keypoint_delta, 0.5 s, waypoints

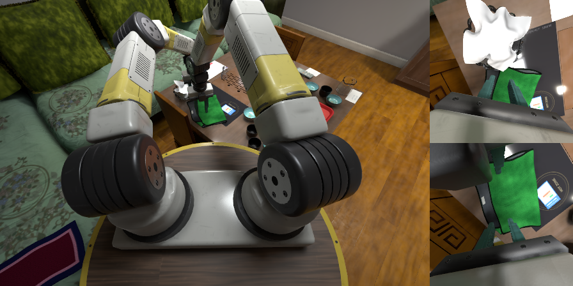R -66 705 698, 0 100 -1, 96 0 27, 36. L -103 706 820, 0 100 0, 96 0 27, 36. Camera 1391, 0 82 58, 100 0 0

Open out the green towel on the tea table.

R499550500 L499550501
